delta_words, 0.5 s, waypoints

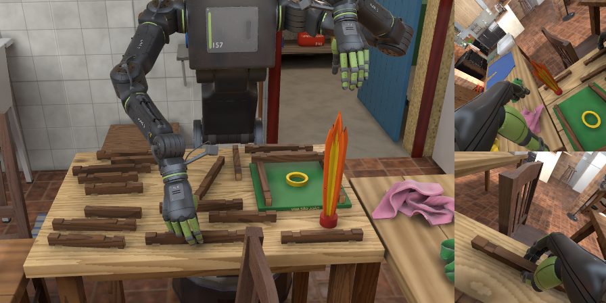R -81 713 940, 24 97 1, 3 0 -100, 16, tips 15 30 124, 23 62 125, 7 61 126, -10 40 66, -21 40 59. L 289 408 1194, 0 100 0, -7 0 100, 96, tips 15 12 123, 21 -106 124, 4 -106 125, -13 -107 122, -28 -104 102. Base. Camera 733, 0 46 89, 100 1 0

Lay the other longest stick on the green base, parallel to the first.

R right 25 up 49 away 42 tipaway 0 close 15t502518494i499491497m500493496r500500495l501501496 L right 0 B500500500
